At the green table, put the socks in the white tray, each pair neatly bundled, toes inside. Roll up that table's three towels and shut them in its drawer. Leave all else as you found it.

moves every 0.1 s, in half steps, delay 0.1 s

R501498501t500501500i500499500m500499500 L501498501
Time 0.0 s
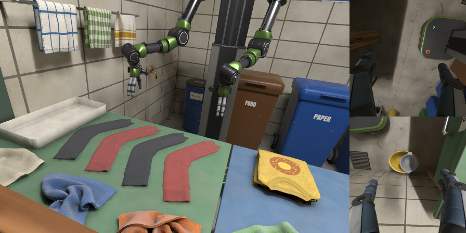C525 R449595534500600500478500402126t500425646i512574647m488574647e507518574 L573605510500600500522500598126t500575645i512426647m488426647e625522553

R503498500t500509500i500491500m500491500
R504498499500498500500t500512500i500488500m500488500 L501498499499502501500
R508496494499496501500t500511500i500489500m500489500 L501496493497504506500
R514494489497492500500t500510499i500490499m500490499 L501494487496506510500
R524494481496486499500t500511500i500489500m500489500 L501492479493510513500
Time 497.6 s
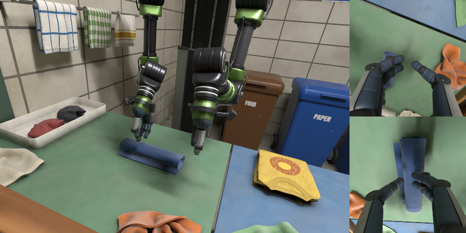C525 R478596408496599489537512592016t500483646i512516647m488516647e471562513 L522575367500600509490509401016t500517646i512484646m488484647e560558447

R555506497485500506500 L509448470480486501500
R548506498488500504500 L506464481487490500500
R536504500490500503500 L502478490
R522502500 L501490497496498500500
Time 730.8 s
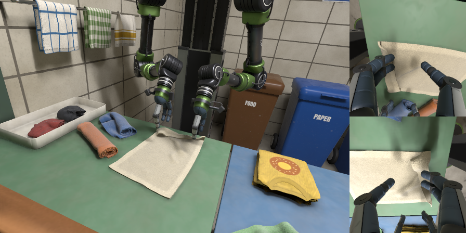C525 R491594434501600495540504592056t500463646i512536647m488536647e464561528 L527596419496600497466496406055t500537645i512464647m488465647e597557493

R438494419500506504500 L457490396495504496500
R438496419500506504500 L455492395
R439496421500506504500 L456494397498504496500
R440496423499506503500 L457496399
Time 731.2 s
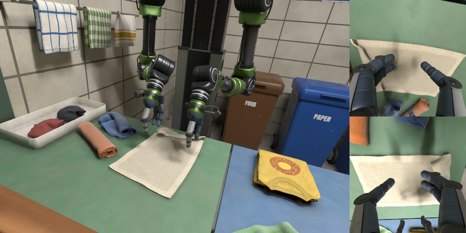C525 R481593421499600496543504590056t500463646i512536647m488536647e469562518 L520594402497600496465495407055t500537645i512464647m488465647e583561481

R441502425499506503500 L459500404499504498500
R443508428500506500500 L461506407500504500500
R446520431502506499500 L463516411502504499500
R447530433505506497500 L461526412502506499500
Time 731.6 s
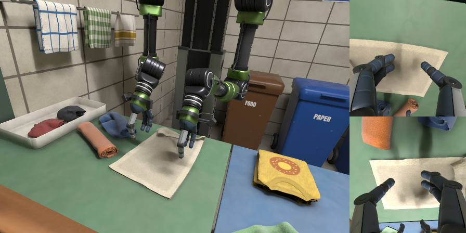C525 R471594408498600496546504589056t500463646i512536647m488536647e471562508 L514595386498600496462496407055t500537645i512464647m488465647e572562469

R450538434505506497500 L464536417504506498500
R453544439507506496500 L465540424505506497500
R460542449505506497500 L471538434505504497500
R468536460505504497500 L478532448
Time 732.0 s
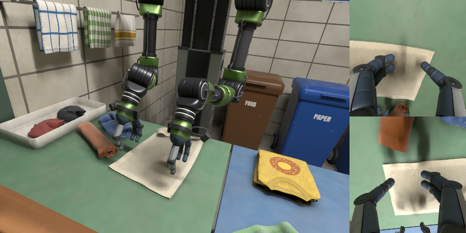C525 R463600398500600500549500587056t500463646i512536647m488536647e471561497 L508601373500600499460499409055t500537645i512464647m488465647e564561457

R478524471 L484524465502502499500
R486516482502502499500 L492516480
L494506489
L498502496
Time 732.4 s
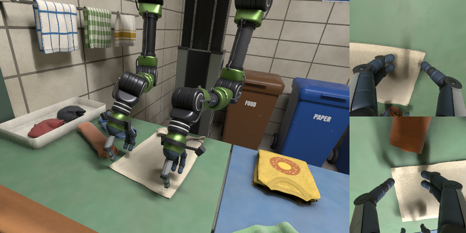C525 R460605393501600502550497587056t500463646i512536647m488536647e470560492 L505605367501600501459501409055t500537645i512464647m488465647e561560453

R500500500500500500500
hold
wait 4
R502496504
hold
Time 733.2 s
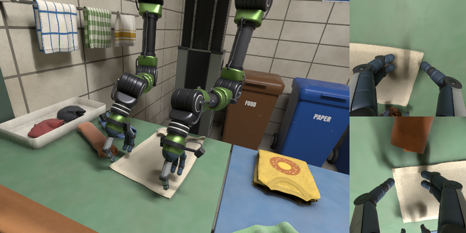C525 R459605392502600502550497586056t500463646i512536647m488536647e470560492 L505605366501600501458501409055t500537645i512464647m488465647e561560453

hold
hold
R501500502
R501506502 L502504504
R501512502 L500510504
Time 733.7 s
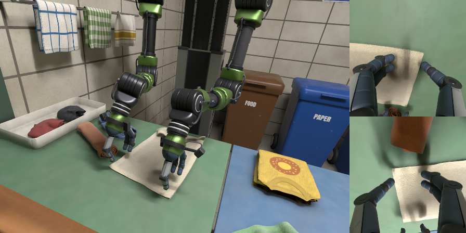C525 R460605393502600502550497586056t500463646i512536647m488536647e470560492 L505605366501600501458501409055t500537645i512464647m488465647e561560453

R503520501 L500520504
R503526501 L498526505
R504530503 L500532504502500499500
R504532503 L499532503
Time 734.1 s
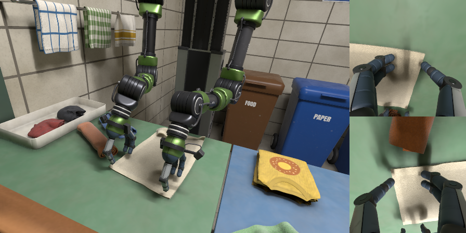C525 R460608392502600502550497586056t500463646i512536647m488536647e470560493 L505609367501600501459501409055t500537645i512464647m488465647e561560453

R504528503 L499528503
R503522501 L499522503
R503514501
hold
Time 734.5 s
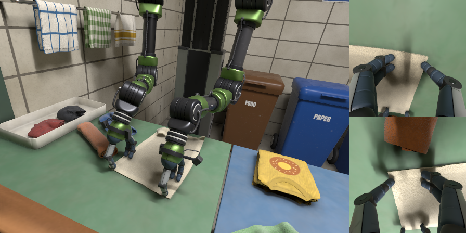C525 R460613393501600502550497586056t500463646i512536647m488536647e470561493 L504613367501600501458502409055t500537645i512464647m488465647e561560453

R501502502
hold
Rt500501500
hold
Rt500505500i500495500m500495500 Lt500495500i500505500m500505500
hold
Rt500505500i500495500m500495500 Li500505500
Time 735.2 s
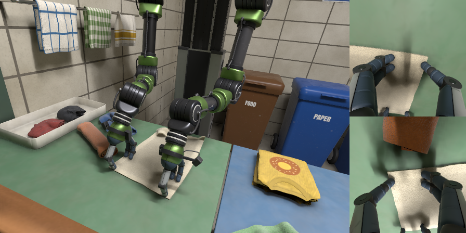C525 R460613392501600502550497586052t500465646i512534647m488534647e470561493 L504613367501600501458501409052t500535645i512465647m488466646e561560453

Rt500505500i500494500m500495500 Lt500495500i500505500m500505500
Rt500505500i500494500m500495500 Lt500495500i500505500m500505500
Rt500505500i500494500m500495500 Lt500495500i500505500m500505500
Rt500505500i500494500m500495500 Lt500495500i500505500m500505500
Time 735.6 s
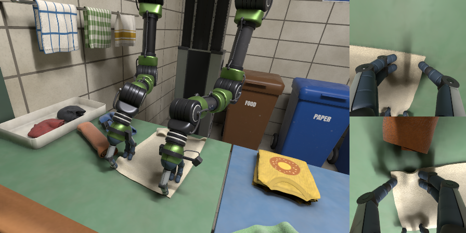C525 R460613393501600502550497586041t500471646i512528647m488529647e470561493 L504613367501600501458501409042t500530645i512470647m488471647e561560453

Rt500505500i500494500m500495500 Lt500495500i500505500m500505500
Rt500505500i500494500m500495500 Lt500495500i500505500m500505500
Rt500505500i500494500m500495500 Lt500495500i500505500m500505500
Rt500505500i500494500m500495500 Lt500495500i500505500m500505500
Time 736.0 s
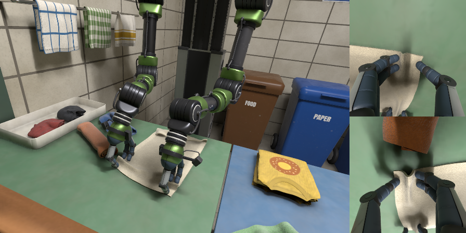C525 R460613393501600502550497586030t500476646i512522647m488524647e470561493 L504613367501600501458501409032t500525645i512475647m488476647e561560453

Rt500505500i500494500m500495500 Lt500495500i500505500m500505500
Rt500505500i500494500m500495500 Lt500496500i500505500m500505500
Rt500505500i500494500m500495500 Lt500495500i500505500m500505500
Rt500505500i500494500m500495500 Lt500496500i500505500m500505500
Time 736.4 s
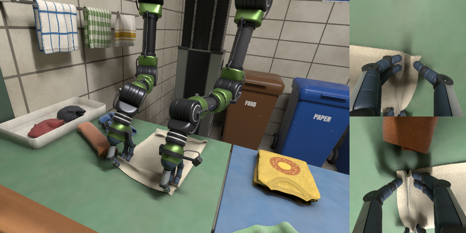C525 R460613393501600502550497586018t500482646i512516647m488518647e470561493 L504613367501600501458501409022t500519645i512480647m488481647e561560453

Rt500505500i500494500m500495500 Lt500496500i500505500m500505500
Rt500505500i500494500m500495500 Lt500496500i500505500m500505500
Rt500505500i500494500m500495500 Lt500496500i500505500m500505500
Rt500505500i500494500m500495500 Lt500496500i500505500m500505500
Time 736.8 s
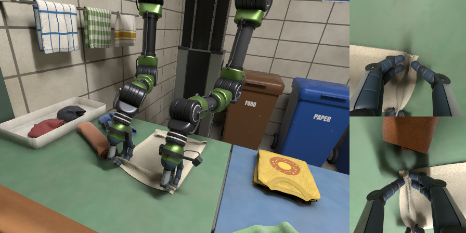C525 R460613393501600502550497586007t500487646i512510647m488513647e470561493 L504613367501600501458502409012t500515645i512486647m488486647e561560453

Rt500506500i500493499m500495500 Lt500496500i500505500m500505500
Rt500506500i500497499m500494500 Lt500496500i500505500m500505500
Rt500502499m500494500 Lt500495500i500505500m500506500
Rm500493499 L501504502t500499500i500506500m500506500
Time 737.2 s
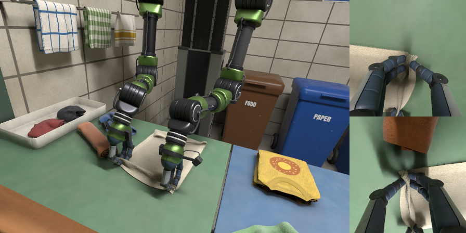C525 R460613392501600502550497586003t500489647i512509648m488510648e470561493 L504613367501600501458501409006t500513646i512489647m488490647e561560453

Rm500492498 Li500507499m500507499
Rt500503499m500494499 Lt500497499i500503499m500504499
Rt500508497i500494497m500494497 Lt500492497i500505497m500506497
Rt500512495i500491496m500492496 Lt500488495i500508496m500509496
Rt500515494i500489496m500490495 Lt500485494i500510495m500511495
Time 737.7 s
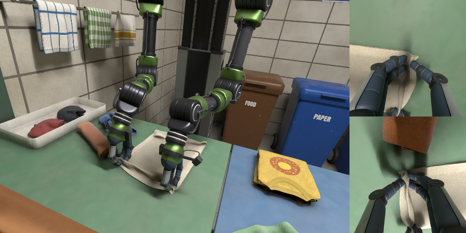C525 R460613393502600502550497586002t500489646i512508647m488507648e470561493 L504613367501600501458501409004t500513646i512491647m488492648e561560453

Ri500489496
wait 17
R501500502 L502502504
R501496502 L502498504
R500486500498498501500 L502486504498500501500
R500472500496496502500 L503474505496498502500
R501452497493494504500i500489495 L504454507495496503500
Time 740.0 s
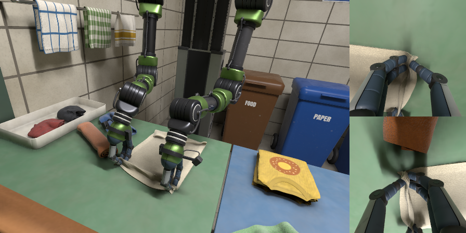C525 R460612392501600502550498587001t500489646i512508648m488507647e470561493 L504612367501600501458501409004t500512646i512491647m488492647e561560454

R500434496493494504500 L504436507495494503500
R500418491491496505500 L503420505493494504500
R498408488489496506500 L501410502491494505500
R498402483488496506500 L501404497488494504500
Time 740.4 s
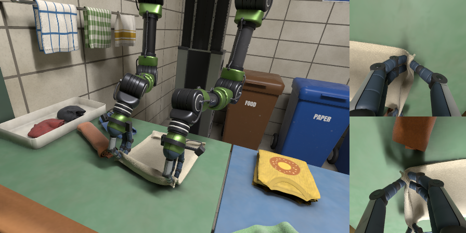C525 R460602391499600498547502588001t500490646i512508647m488507647e471561493 L505602368499600497461497408004t500512646i512491647m488492647e562560455

R496400479488496506500 L499400494488494504500
R496398475488498506500 L497398490488494504500
R495398473488498506500 L495398487487494505500i500510496
R494398471488500506500 L496398484487496505500
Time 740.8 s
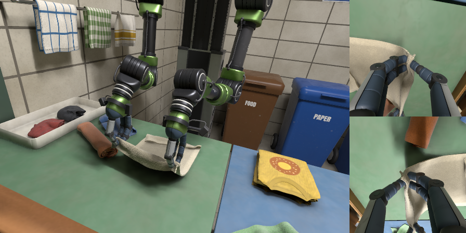C525 R459586387496599491545510588001t500489646i512508647m488507647e471560489 L504586366497600491464490407003t500512646i512491647m488492647e561560454

R492398472488500506500 L495400482487496505500
R492398472489500506500 L495398482487496505500
R491400473489498506500 L494398480487494505500
R492400475489500506500 L494398483488494504500
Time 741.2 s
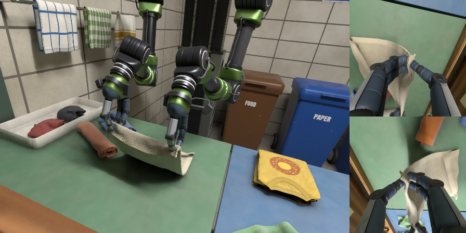C525 R458569382492598484545518588001t500489646i512508647m488507647e471558482 L504570363494598483467482407003t500512646i512491647m488492647e558559449

R491398478488500506500 L494398483488494504500
R492398480488502506500 L492396484488494504500
R493398481488500506500 L494396485488494504500
R493398481489502506500 L492396484488496504500
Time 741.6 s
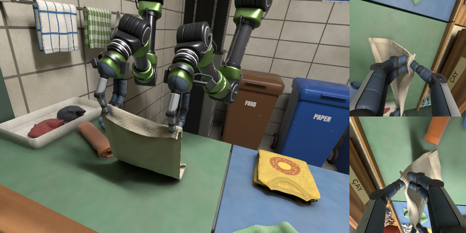C525 R457553378489597478544525586001t500489646i512507647m488507647e471555474 L502553360493597477471475408003t500512646i512491647m488492647e552556443

R493398481489502506500 L492396484488496504500
R493398481489502506500 L494398483488496504500
R494400483490502507500 L494400483488494504500
R494406485489504506500 L494406485488496504500
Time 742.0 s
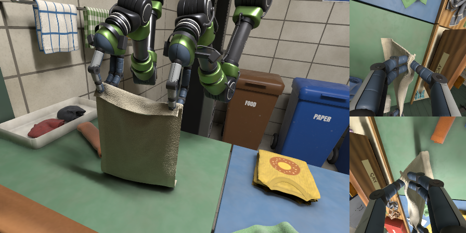C525 R455537374486595472544531584001t500489646i512507647m488507647e471550465 L501537356491595470473469409003t500512646i512491646m488492647e546551435

R496416488491504505500 L493414486490496503500
R495432491493504504500 L494430489492496502500
R497448495495502503500 L496446493494498501500
R498464496 L497464495496498500500
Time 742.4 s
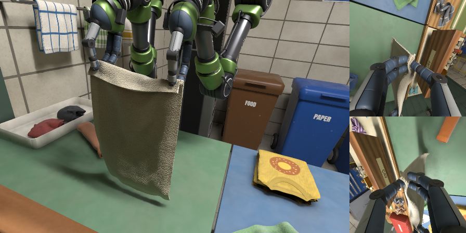C525 R454524372483593468545536582001t500489646i512507647m488507647e471545457 L500524354490593465476464410003t500512646i512492646m488492647e541547430

R499478498 L499478498
L500488500
R501494502
hold
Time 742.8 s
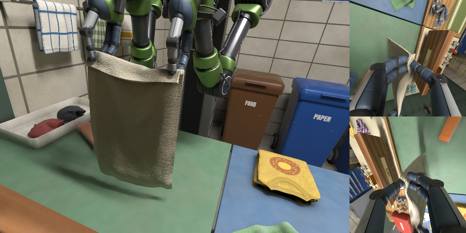C525 R454520371482593467545537581001t500489646i512507647m488507647e471544456 L500520353491593464476463410003t500512646i512492646m488492647e540545428

hold
hold
hold
hold
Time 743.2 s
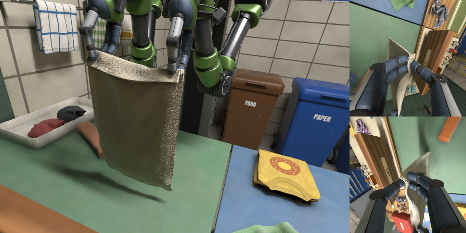C525 R454520371482593467545537581001t500489646i512507647m488507647e472544456 L500520353491593464476463410003t500512646i512492646m488492647e540545428

hold
hold
hold
hold
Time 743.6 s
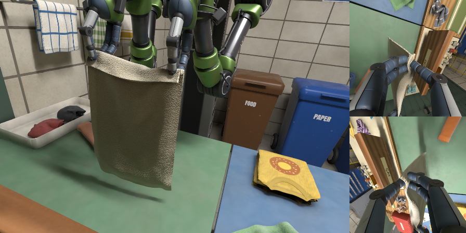C525 R454520371482593467545537581001t500489646i512507647m488507647e472544456 L500520353491593464476463410003t500512646i512492646m488492647e540545428

hold
hold
hold
hold
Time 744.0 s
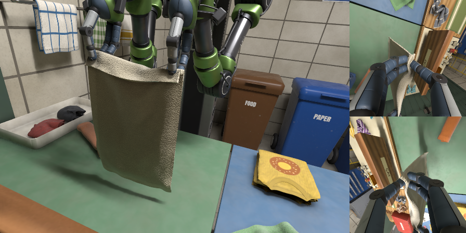C525 R454520371482593467545537581001t500489646i512507647m488507647e472544456 L500520353491593464476463410003t500512646i512492646m488492647e540545428

hold
hold
hold
hold
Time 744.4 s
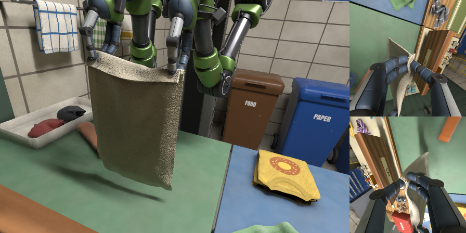C525 R454520371482593467545537581001t500489646i512507647m488507647e472544456 L500520353491593464476463410003t500512646i512492646m488492647e540545428

hold
hold
hold
hold
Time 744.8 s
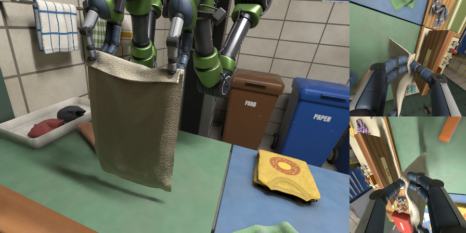C525 R454520371482593467545537581001t500489646i512507647m488507647e472544456 L500520353491593464476463410003t500512646i512492646m488492647e540545428

hold
hold
hold
hold
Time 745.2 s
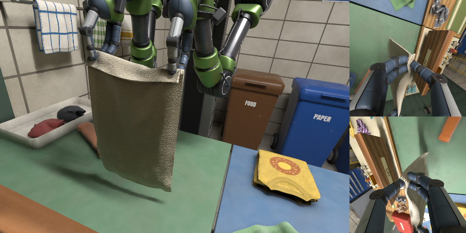C525 R454520371482593467545537581001t500489646i512507647m488507647e472544456 L500520353491593464476463410003t500512646i512492646m488492647e540545428

hold
hold
hold
hold
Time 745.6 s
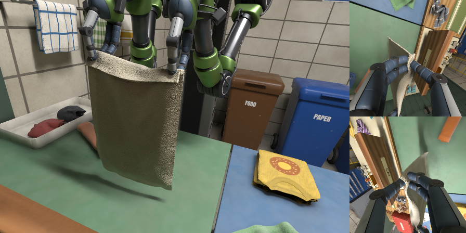C525 R454520371482593467545537581001t500489646i512507647m488507647e472544456 L500520353491593464476463410003t500512646i512492646m488492647e540545428

hold
hold
hold
hold
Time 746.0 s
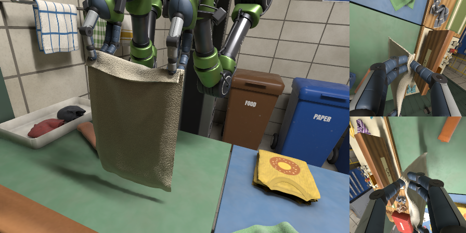C525 R454520371482593467545537581001t500489646i512507647m488507647e472544456 L500520353491593464476463410003t500512646i512492646m488492647e540545428

R501502502 L501500502
R500506500 L501504502
R499514498 L500514500
R499522498 L500524500
R497530499502500499500 L500536500503500501500
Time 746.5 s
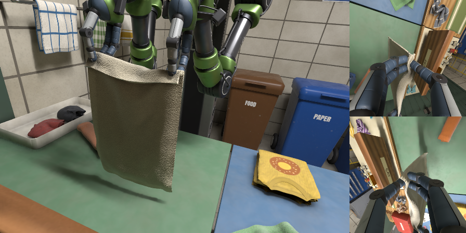C525 R454522371482593467545537581001t500489646i512507647m488507647e471545457 L499522353491593464476463410003t500512646i512492646m488492647e541546429

R500536504504500498500 L501540506504500500500
R510536528505498497500 L510538528506502499500
R522534556509498495500 L522536556510502497500
R532532580511496494500 L533532582512504496500
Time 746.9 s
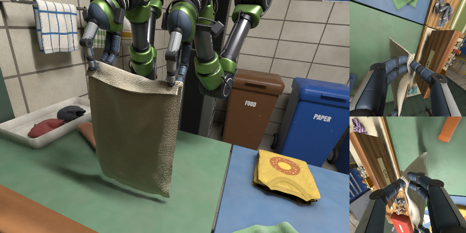C525 R454528373484594469545535582001t500489646i512507647m488507647e472548461 L500528354491594466476465409003t500512646i512492646m488492647e544549433

R537534593512496494500 L538534595513504495500
R540538599512496494500 L538538600513504495500
R540542599512498494500 L538542600514502497500
R536546596512498494500 L538546595514502497500
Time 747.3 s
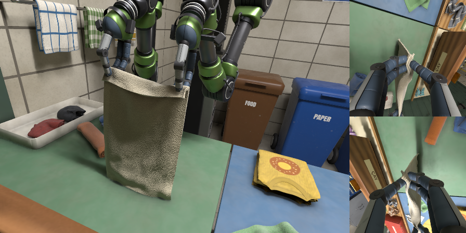C525 R460533387487596475544528585001t500489646i512507647m488507647e473553471 L506534369492596473473472408003t500512646i512491647m488492647e549555442

R536552592512498494500 L536552592513502495500
R534558588512496494500 L534558588513504495500
R532564585512496494500 L532564585512504496500
R532570583511496494500 L533568582512504496500
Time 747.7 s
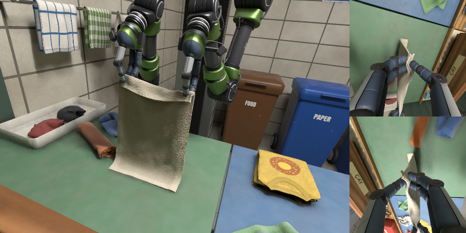C525 R466542402491598481544521587001t500489646i512508647m488507647e474558484 L512543384494598480471479406003t500512646i512491647m488492647e558559453

R532574580511496494500 L532574580512504496500
R531576578512496496500 L531576578512504496500
R531578577511496494500 L531578577512504496500
R530578575511496494500 L530580575510504497500
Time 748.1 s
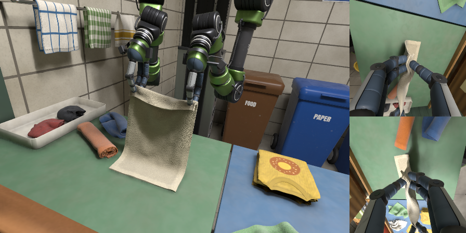C525 R471554415494599487542515590000t500490646i512508647m488507647e472562501 L517555397496599486469486406003t500512646i512491647m488492647e570562467

R529580573509494495500 L529580573510504497500
R528582571509494495500 L529582573510506497500
R528584571509494495500 L528582571510506497500
R527586569509494495500 L527584569510506497500
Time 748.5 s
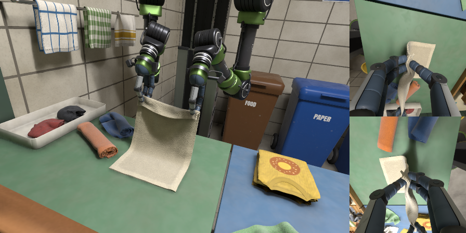C525 R476568426497600492540509591000t500490646i512508647m488507647e469562518 L521568408497600492466491406003t500512646i512491647m488492647e583561480

R527586569510494497500 L528586567510506497500
R526586568510496497500 L528586567510504497500
R526586568509498495500 L528588567510502497500
R525586566509500495500 L528588567509502495500
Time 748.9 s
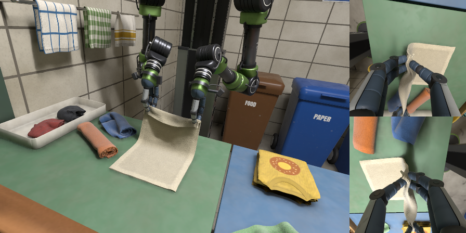C525 R480582437499600497537503593000t500490646i512508647m488507647e464560532 L526582419499600497464497407003t500511646i512491647m488492647e596558489

R524586564509500495500 L527586565509500495500
R522582561509500495500 L524582560509500495500
R522578556509500495500 L521578554508500498500
R519570549507500496500 L518568547508500498500
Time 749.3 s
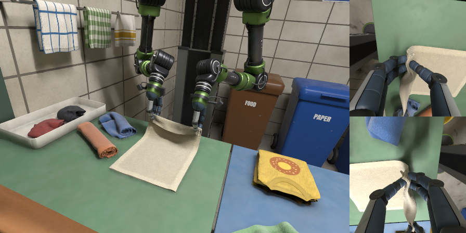C525 R484595447501600502537498593000t500490646i512508647m488507647e458557541 L530596429501600502463502407003t500511646i512490647m488492647e607553493

R517558541507500496500 L517560541
R512546532 L512546532505500497500
R509534522 L510534524
R506522515502500499500 L506522515
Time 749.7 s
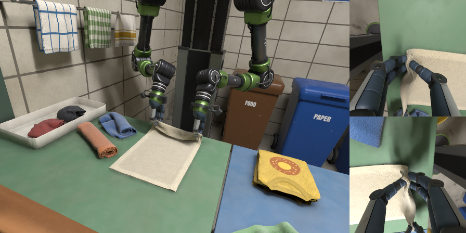C525 R487605454503600506537494593000t500490646i512508647m488507647e455555544 L532605436502600505463506407003t500511646i512490647m488492648e612551493

R505512509 L505512509
R503506505
L501502502
hold
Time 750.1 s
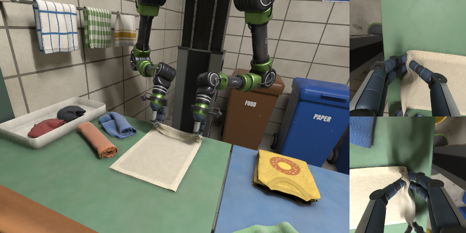C525 R488607455503600506537493593000t500490646i512508647m488507647e454555545 L533608437503600506463506407003t500511646i512490647m488492648e613551493

hold
hold
hold
R500500500
R499500498 L500500500
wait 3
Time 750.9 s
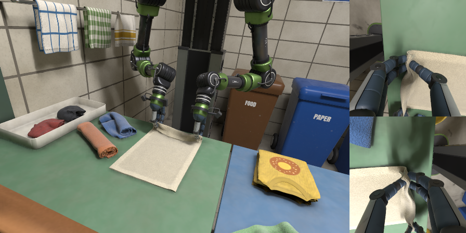C525 R488607455503600506537493593000t500490646i512508647m488507647e454555545 L533608437503600506463507407003t500511646i512490647m488492648e613551493

R500500500504500498500 L500500500504500498500
R500500500508500498500 L499500498508500498500
R496502497517500494500 L498502496517500494500
R495502494527500491500 L498502492526500489500
R495502491534500487500 L497502490536500486500
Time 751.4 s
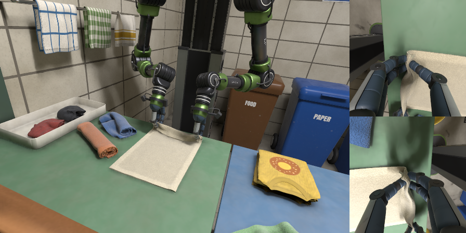C525 R487607455505599512537487592000t500490646i512508647m488507647e458556543 L533608437505599511464512408003t500511646i512490647m488492648e608553494

R494502489539500484500 L496502488541500483500
R494504488543500482500 L495504487544500484500
R494504488544500482500 L495504487544502484500t500488495
R494504485544498482500 L495504487544502484500
